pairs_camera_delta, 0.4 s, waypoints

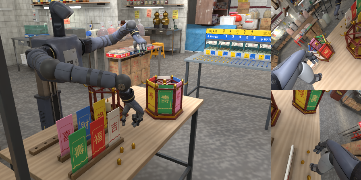R -29 157 1047, -29 93 24, 84 12 53, 40, tips 15 19 124, 24 75 125, 7 74 126, -10 40 66, -21 39 59. L 25 -258 1593, 1 94 34, -62 -26 74, 40, tips 15 -19 124, 23 -75 126, 7 -74 125, -10 -41 66, -22 -39 60. Base. Camera 652, -1 -94 -34

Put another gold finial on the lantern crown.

R: position x=-30 y=+58 z=-63 rotation rx=-4.0 ry=+13.6 rz=+8.2 grip=-1 thumb thumb_x=+0 thumb_y=+0 thumb_z=+0 index index_x=+0 index_y=+0 index_z=+0 middle middle_x=+0 middle_y=-1 middle_z=+0 ring ring_x=+0 ring_y=+0 ring_z=+0 little little_x=+0 little_y=+0 little_z=+0 | L: position x=+0 y=+0 z=+0 grip=+1 thumb thumb_x=+0 thumb_y=+0 thumb_z=+0 middle middle_x=+0 middle_y=+0 middle_z=+0 ring ring_x=+0 ring_y=+0 ring_z=+0 little little_x=+0 little_y=+0 little_z=+0 | base forward=+0 left=+0 turn_left=+0.0
